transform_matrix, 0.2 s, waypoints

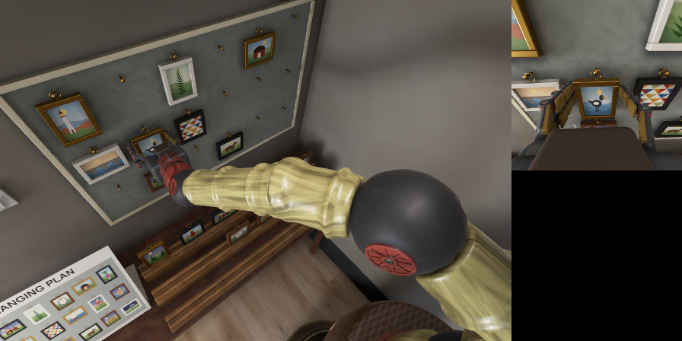R 865 198 501, 96 -2 -26, -2 -100 0, 89. Base. Camera 257 293 1037, 49 -39 -78, -62 -79 1
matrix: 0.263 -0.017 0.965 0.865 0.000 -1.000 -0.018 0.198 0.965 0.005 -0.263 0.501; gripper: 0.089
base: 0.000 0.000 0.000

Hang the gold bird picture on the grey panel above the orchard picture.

matrix: 0.261 -0.017 0.965 0.877 0.000 -1.000 -0.017 0.198 0.965 0.005 -0.261 0.500; gripper: 0.078
